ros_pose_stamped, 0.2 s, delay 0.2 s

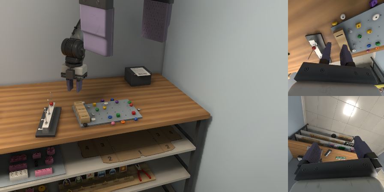R 632 -125 528, 0 0 -100, 0 -100 0, 94. L -16 295 112, 0 0 -100, 88 47 0, 28. Base. Camera 855 -385 610, -54 73 -43, 78 62 8
right_pose: {position: {x: 0.6322, y: -0.1249, z: 0.5279}, orientation: {x: 1.000, y: 0.000, z: 0.000, w: 0.000}}
right_gripper: {position: 0.0940}
left_pose: {position: {x: -0.0161, y: 0.2947, z: 0.1116}, orientation: {x: 0.515, y: 0.857, z: 0.001, w: 0.000}}
left_gripper: {position: 0.0277}
base: {forward: 0.0000, left: 0.0000, turn_left: 0.000}

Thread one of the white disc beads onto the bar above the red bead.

right_pose: {position: {x: 0.6323, y: -0.1249, z: 0.5280}, orientation: {x: 1.000, y: 0.000, z: 0.000, w: 0.000}}
left_pose: {position: {x: 0.0151, y: 0.3577, z: 0.0933}, orientation: {x: 0.639, y: 0.769, z: 0.000, w: 0.000}}
